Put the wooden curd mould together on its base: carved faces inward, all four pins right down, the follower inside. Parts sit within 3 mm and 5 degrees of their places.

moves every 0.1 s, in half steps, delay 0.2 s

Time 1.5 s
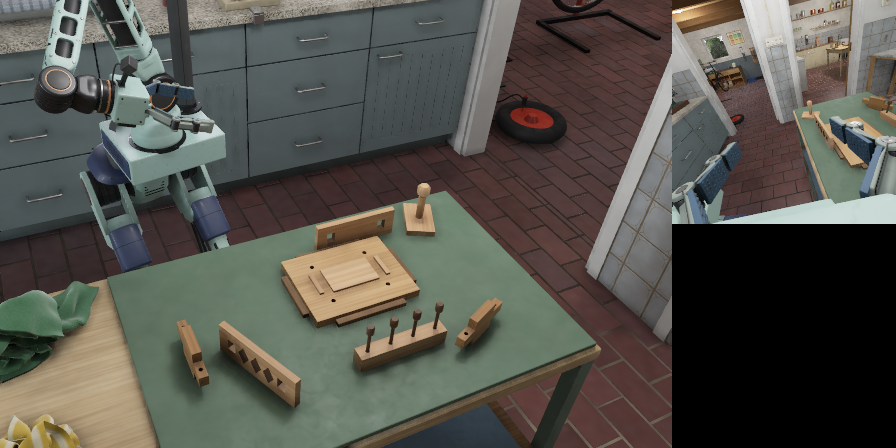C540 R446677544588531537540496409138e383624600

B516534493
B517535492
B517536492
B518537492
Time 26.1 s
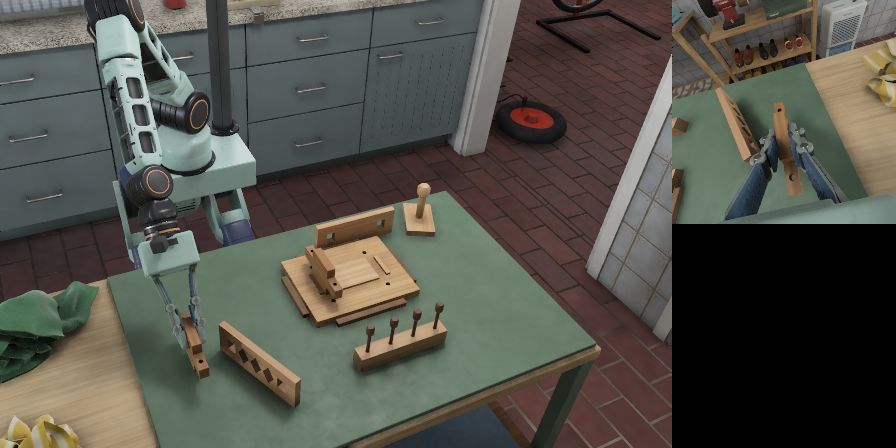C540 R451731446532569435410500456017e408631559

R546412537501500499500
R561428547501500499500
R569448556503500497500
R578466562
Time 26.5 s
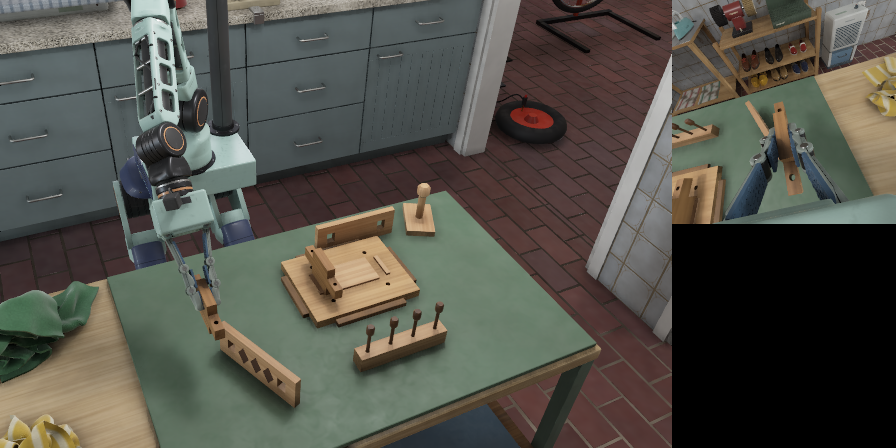C540 R459714452533569436410502456017e419624571

R582480566501500499500
R584490566500500497500
R582496563502500496500
R555500544
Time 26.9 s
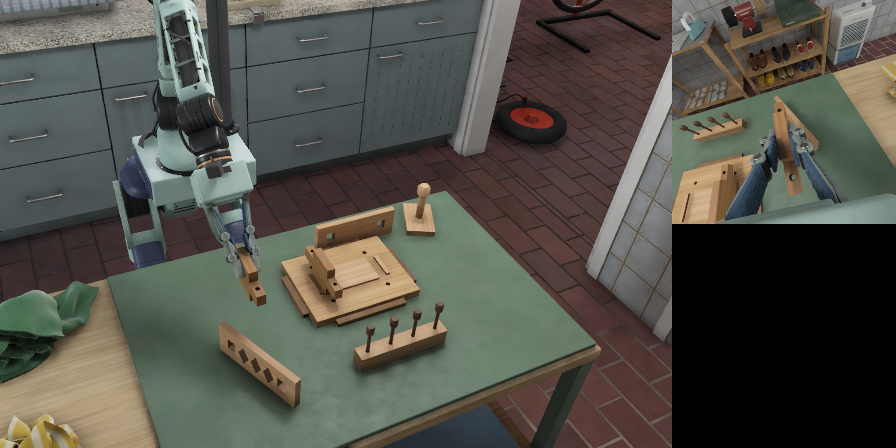C540 R479707467534569436410504456017e426621586

R530500523
R518502513
R517500512501498499500e514500509
R515500513e517500512
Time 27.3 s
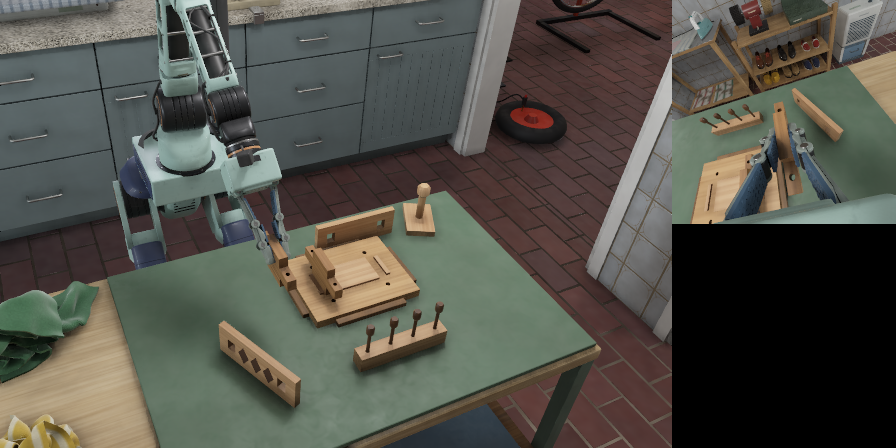C540 R487707474535569437410506456017e427620589

R519498515e515500513
R518498516500502500500e515500513
R517500515e514500512
R517500512e514500509
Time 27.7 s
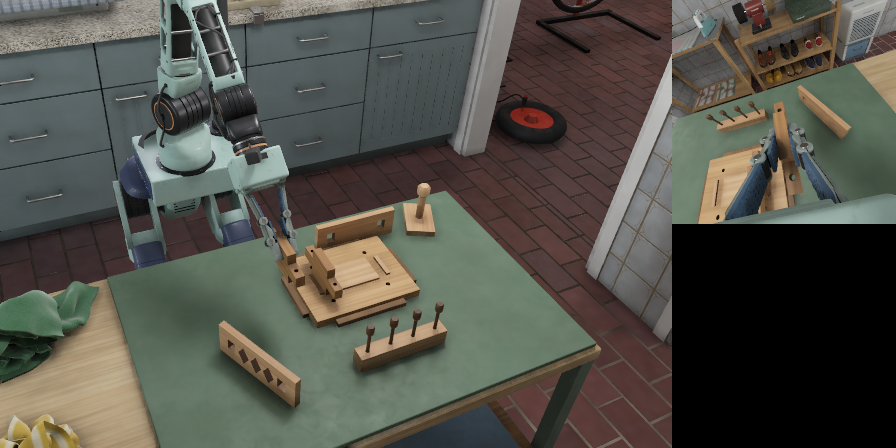C540 R491707477536569437410507456017e431620591

R515500510e515502510
R521500516e517502515
R528500523501500499500e522502520
R533498526e525502523
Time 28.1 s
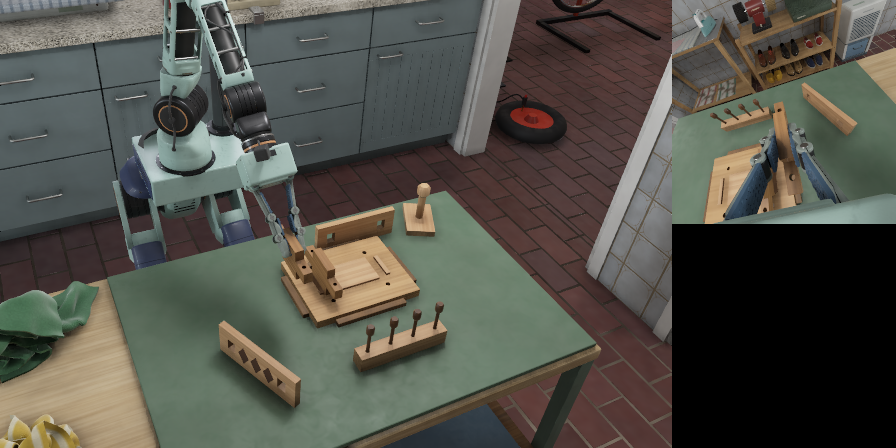C540 R495707479536569438410507456017e434620594

R535498528e526504525
R535500528499500499500e526504525
R546502537500500497500e534506533
R566502553e551514551
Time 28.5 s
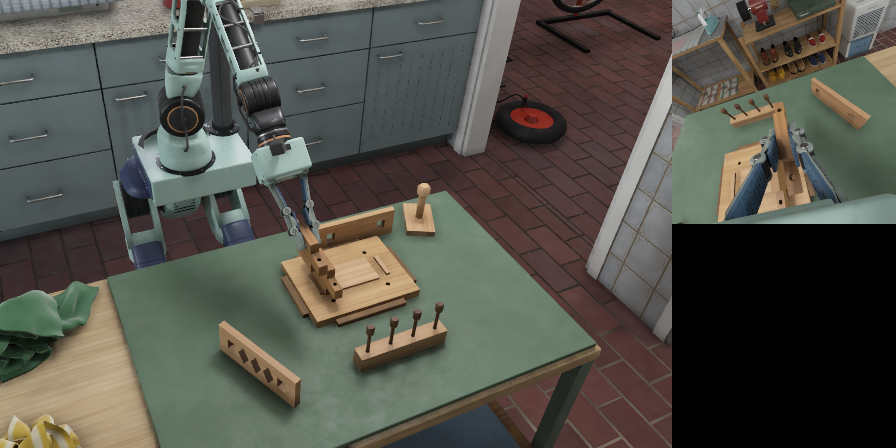C540 R501707484536569438410508456017e438621598

R580504564501498499500e565522563
R586508567501500499500e569528567
R583518565502500496500e565532563
R580532564e562538557
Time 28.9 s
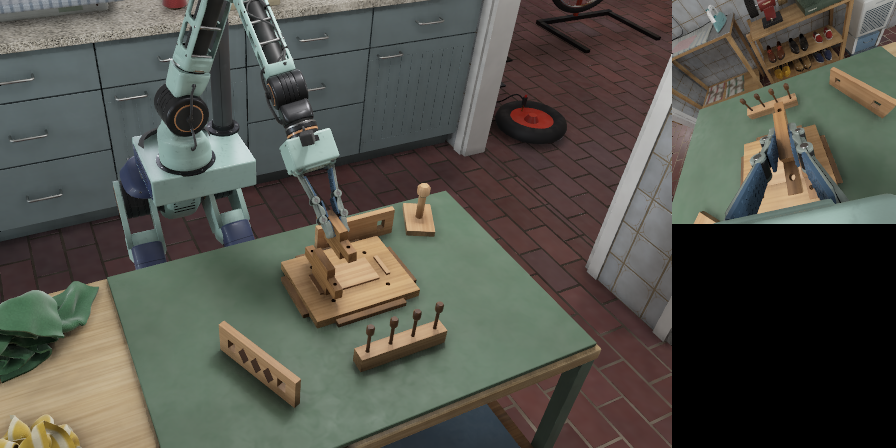C540 R516707496538569438411509456017e449624608

R571548557e558540547
R557564545501500499500e556538533
R536566529e542528512
R518556516501498499500e524514496
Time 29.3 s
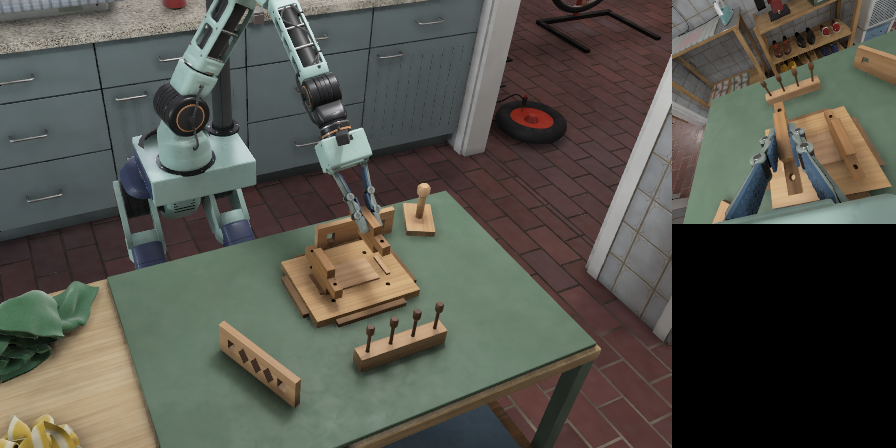C540 R533716508539569439411511456017e464632621

R505536506e512504489
R500518500e506500492
R500508500e503500497
Re500502500
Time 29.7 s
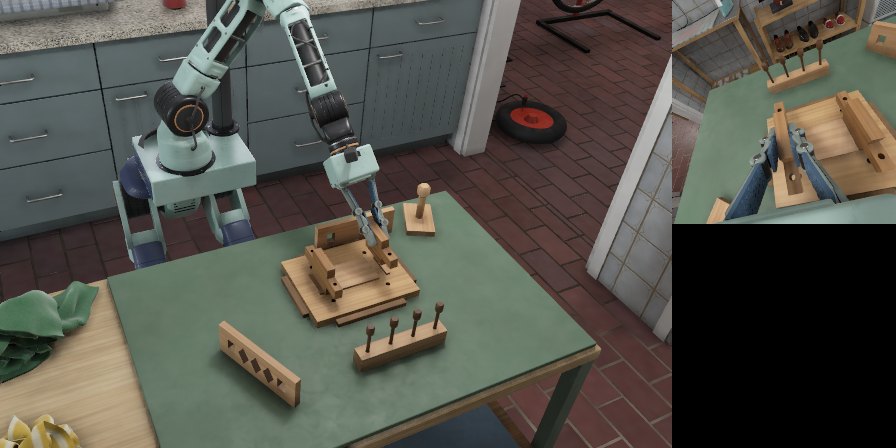C540 R537726511539569439411512456017e471637621

hold
hold
hold
hold
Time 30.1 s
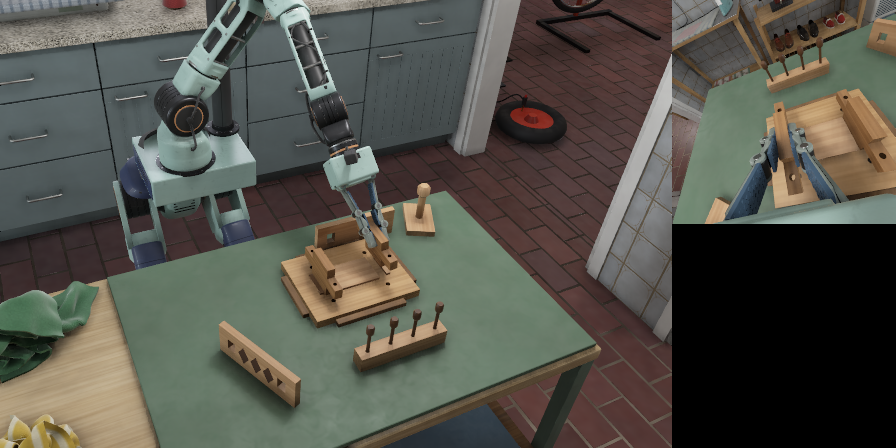C540 R537727511539569439411512456017e471637621

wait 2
R501514499500502497500e505498490
R506528497e501492472
R504530496499500499500e493486460
R500522500
R500514503
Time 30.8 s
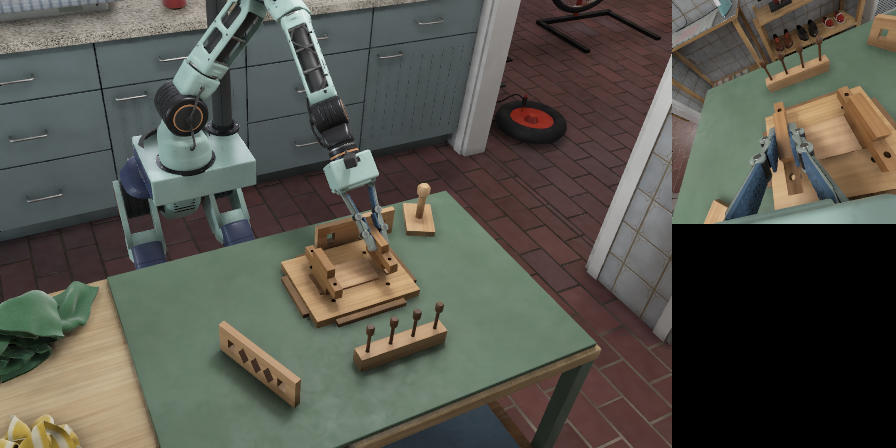C540 R538731511540568439411513457017e471636616

R500508500
R497504500
R492504497
R494516497500500508500
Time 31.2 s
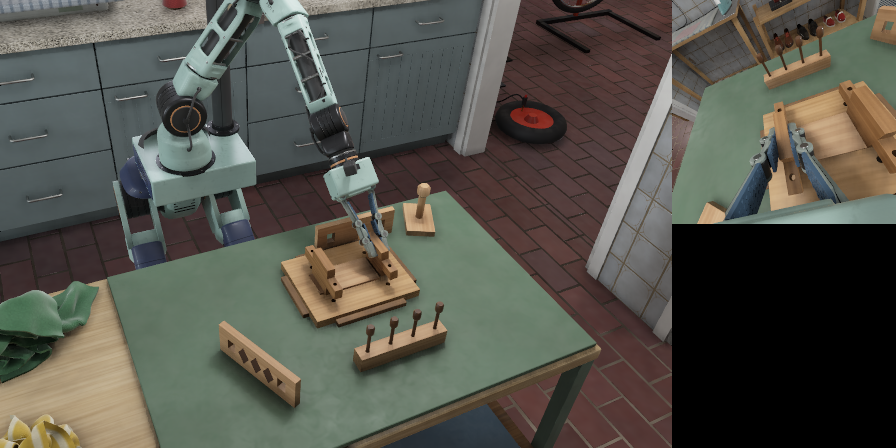C540 R538734511540568439411513456017e470634612

R503510500494500514500e586588611
R507502504488500517500e583602620
R507502504488500514500
R506502503494502508500
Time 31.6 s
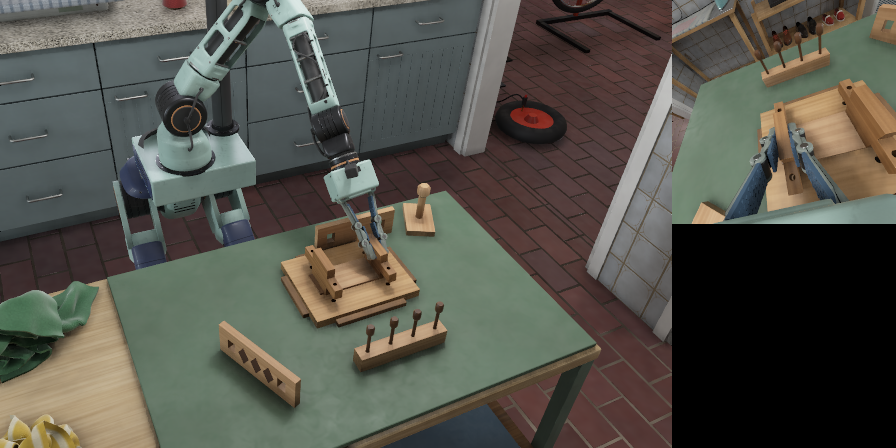C540 R538735511537570439411509456017e476640620

hold
hold
hold
hold
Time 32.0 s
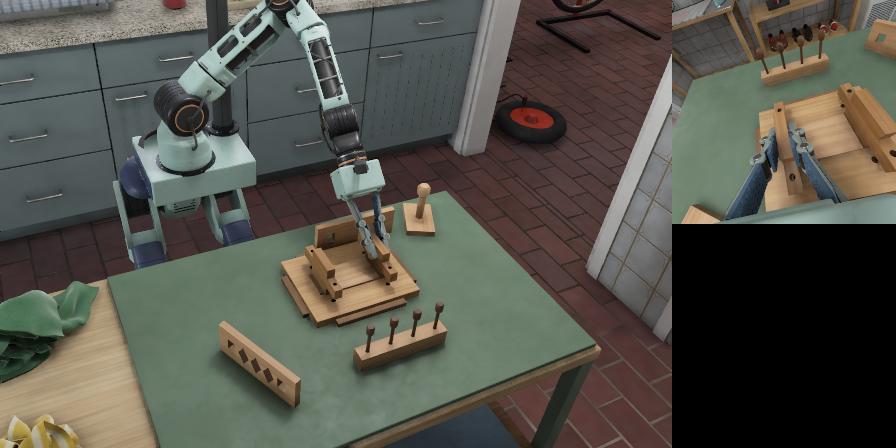C540 R539735511532569435410501456017e484652631

R501500499500500500521
hold
R501498499
R500496500
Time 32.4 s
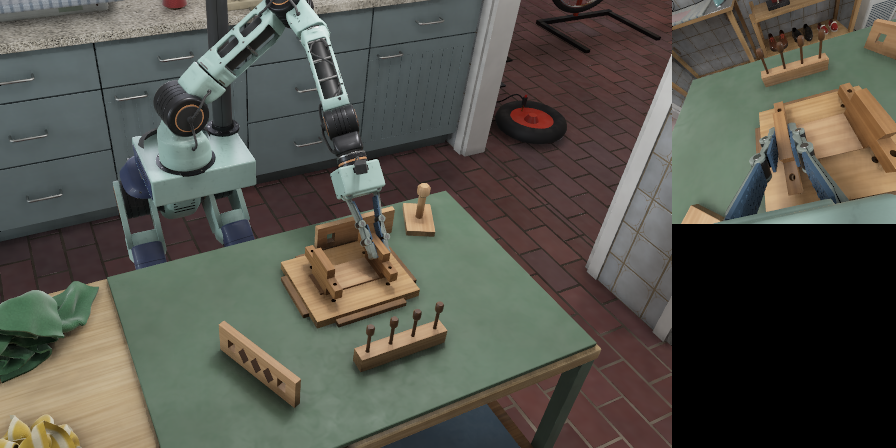C540 R539735511532569435410501456021e484652631

R500494500
R499488501
R495472510
R491458517
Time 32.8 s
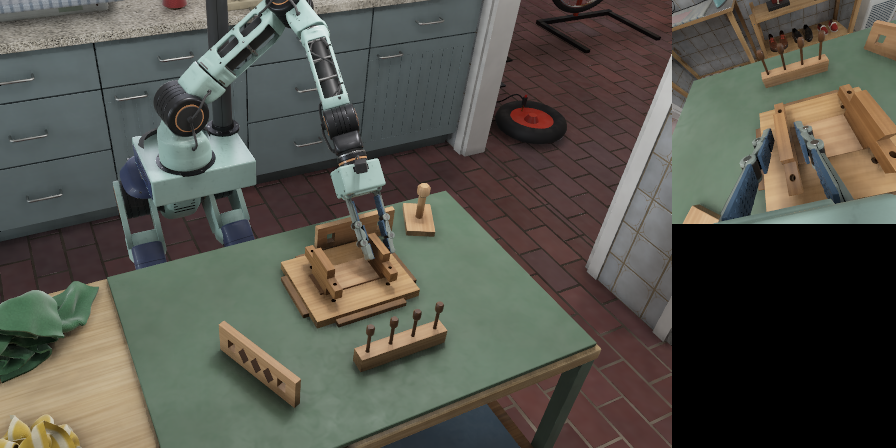C540 R539734511532569435410501456038e484652631

R491456520
R493462515
R494478508
hold
